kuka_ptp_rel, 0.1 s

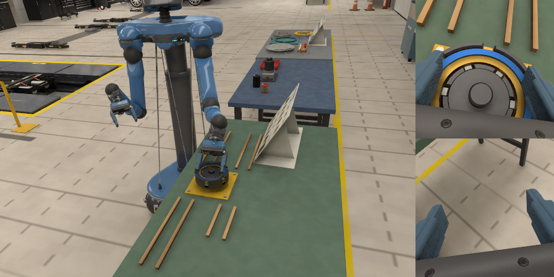R joints 11 2 142 39 -98 152, 485 -151 131, 64 52 -57, 63 -77 1, 94. L joints 15 46 61 22 -56 154, 842 354 92, 82 -10 -57, -12 -99 0, 94. Torso joints 584. Base. Camera 1913 551 848, -86 -16 -49, -15 99 -6

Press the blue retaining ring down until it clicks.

L: PTP_REL {A1 0.00, A2 -0.05, A3 -0.61, A4 0.17, A5 0.60, A6 -0.30}
